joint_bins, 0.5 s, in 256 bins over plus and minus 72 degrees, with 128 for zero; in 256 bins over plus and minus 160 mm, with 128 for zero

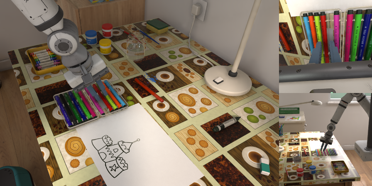R joints -85 34 120 15 6 71, 100 529 782, 0 35 -94, 0 -94 -35, 17. Torso joints 426. Camera 636 333 1263, -65 41 -64, 51 86 3

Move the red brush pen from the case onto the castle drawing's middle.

128 132 126 134 126 122 38 128
